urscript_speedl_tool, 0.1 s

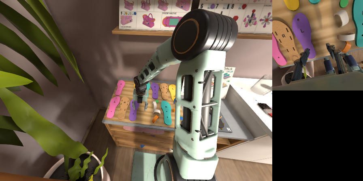R 30 620 414, 0 100 0, 99 0 -12, 73. Base. Camera 715, 0 72 70, 100 0 0

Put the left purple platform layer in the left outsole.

speedl(in_tool([-0.007, -0.148, 0.038, 0.00, 0.00, 0.00]), a=5)
rq_move(120)
set_base([0.000, 0.000, 0.00])
